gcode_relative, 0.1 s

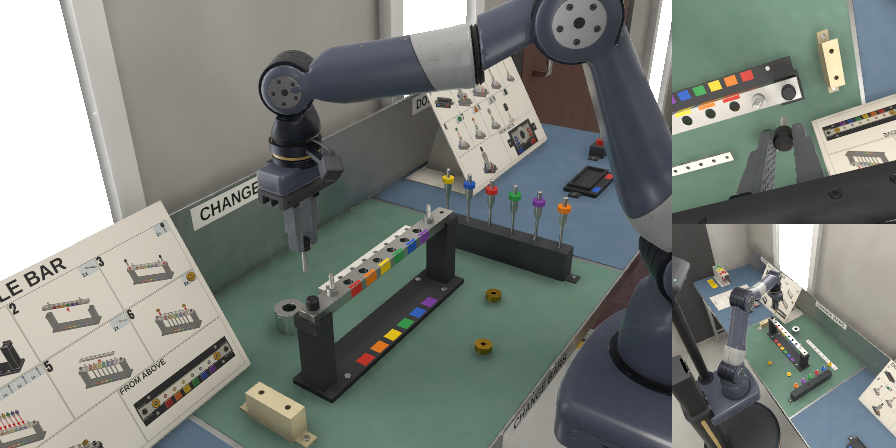R 502 273 252, 1 1 -100, 0 100 1, 19. Base. Camera -71 863 712, 58 -67 -47, -77 -63 -6

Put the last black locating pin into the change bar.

G91 G1 X-1.0 Y-26.5 Z4.4 A0.0 B0.0 C0.0 S0.0
